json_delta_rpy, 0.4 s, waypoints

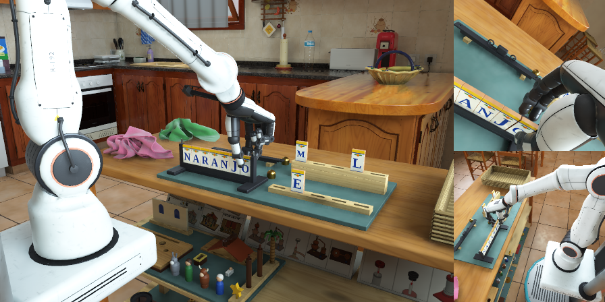R 544 -111 93, 6 0 -100, 100 -5 6, 28, tips 21 41 177, 34 91 178, 9 91 178, -14 57 93, -30 57 83. Camera -351 -650 425, 79 54 -29, 56 -83 -1

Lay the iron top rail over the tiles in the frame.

{"arm": {"position": {"x": 17.5, "y": 11.0, "z": 46.5}, "thumb": {"thumb_x": 0.0, "thumb_y": -0.5, "thumb_z": 0.0}, "index": {"index_x": 0.0, "index_y": 0.1, "index_z": 0.0}, "middle": {"middle_x": 0.0, "middle_y": 0.1, "middle_z": 0.0}, "ring": {"ring_x": 0.0, "ring_y": 0.6, "ring_z": -0.3}, "little": {"little_x": 0.0, "little_y": -1.0, "little_z": 2.0}}}
